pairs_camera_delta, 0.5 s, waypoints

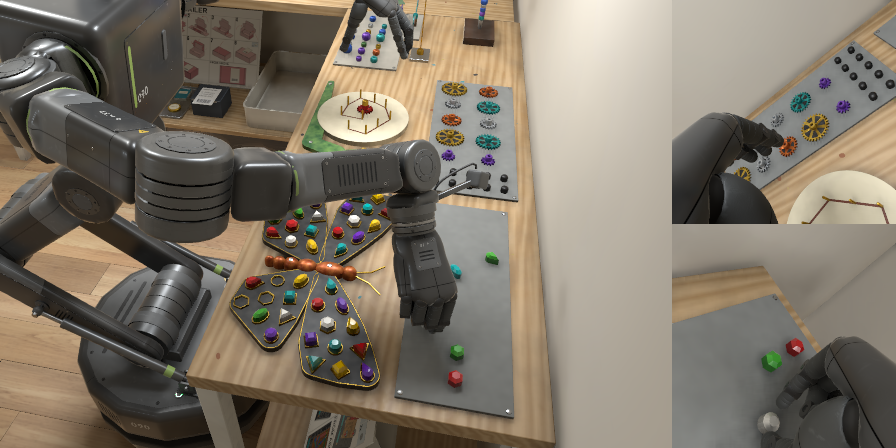R 133 132 809, 0 72 69, 26 67 -70, 11, tips 15 29 124, 15 66 125, 7 44 74, -10 41 66, -22 39 60. L 74 -338 1081, 0 72 69, -98 -14 15, 96, tips 15 12 123, 21 -106 124, 4 -106 125, -13 -107 122, -28 -104 102. Base. Camera 1467, 0 -72 -69

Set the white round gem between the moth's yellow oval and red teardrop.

R: position x=+1 y=+6 z=+6 rotation rx=+0.0 ry=-0.2 rz=-0.5 grip=+1 thumb thumb_x=+0 thumb_y=+2 thumb_z=+0 index index_x=+0 index_y=-2 index_z=+0 middle middle_x=+0 middle_y=+0 middle_z=+0 ring ring_x=+0 ring_y=+0 ring_z=-1 little little_x=+0 little_y=+0 little_z=+0 | L: position x=+0 y=+0 z=+0 rotation rx=+0.1 ry=+0.0 rz=+0.0 | base forward=+0 left=+0 turn_left=+0.0
